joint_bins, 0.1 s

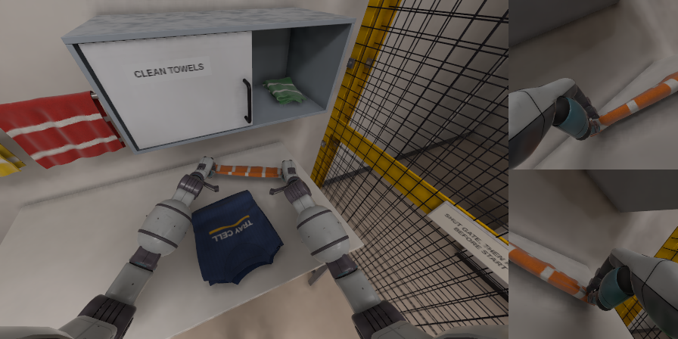R joints 20 16 -22 95 -20 -40 42, 763 -162 60, 52 -3 -85, 85 -5 53, 0, tips 19 46 153, 30 63 155, 6 64 154. L joints 22 22 -19 91 -2 -33 29, 785 223 62, 52 -2 -85, -85 5 -52, 0, tips 22 -46 154, 30 -67 156, 4 -63 156. Torso joints 562. Base. Head 0 46. Camera 117 0 763, 69 0 -72, 0 -100 0

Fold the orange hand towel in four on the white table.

125 128 128 130 128 127 128 0 128 128 128 128 128 128 128 128 128 125 128 128 130 129 126 127 0 128 128 128 128 128 128 128 128 128 128 128 128 128 128 128
